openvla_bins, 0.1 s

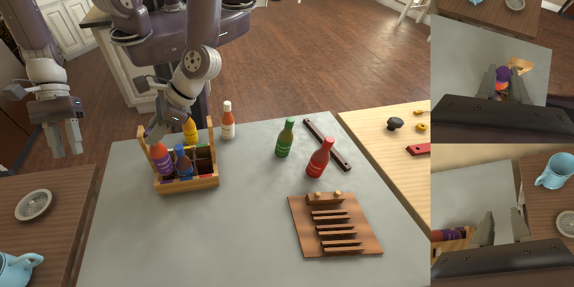R -352 18 504, 17 98 13, -98 18 -7, 32. L -160 -20 531, -60 64 49, -24 -72 65, 25. Base. Camera 614, -7 -65 -75

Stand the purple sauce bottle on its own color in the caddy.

128 128 128 128 128 128 87 127 131 132 128 128 128 40 128 128 128
